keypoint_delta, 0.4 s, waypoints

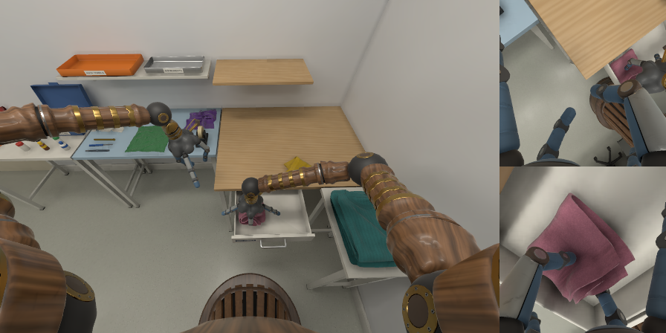R 6 939 399, -1 100 0, 0 0 -100, 34, tips 0 -29 179, 146 0 157, 0 25 177, -143 0 160. L -242 669 549, 26 97 5, 94 -26 20, 44, tips 0 32 179, 146 0 158, 0 -32 179, -146 0 157. Base. Head 0 52. Camera 1658, 0 79 61, 100 0 0

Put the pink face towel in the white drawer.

R500500498500500512500500486t500492500i500500500m500507502r497500497 L500500500504499501496501499t500500500i501500500m500500500r501500500 B500500500 E500500
